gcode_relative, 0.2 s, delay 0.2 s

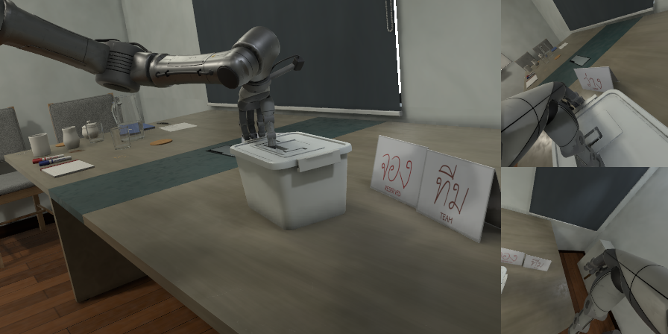R 667 129 565, 0 0 -100, 100 0 0, 104, tips 9 -10 133, 25 112 135, 7 113 135, -11 113 131. L 580 553 149, 7 0 -100, 47 -88 3, 102, tips 9 10 133, 24 -109 136, 7 -107 136, -12 -107 132. Camera 768 -524 373, -21 95 -25, 97 18 -14

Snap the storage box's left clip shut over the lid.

T1 G91 G1 X0.0 Y0.1 Z0.0
T2 G91 G1 X-0.1 Y0.1 Z0.0 A0.0 B0.0 C0.0 S103.7
T2 M100 (thumb) 0.1 -4.6 2.0
T2 M100 (index) -0.9 10.7 6.0
T2 M100 (middle) 0.1 2.9 1.9
T2 M100 (ring) -0.1 2.9 1.8
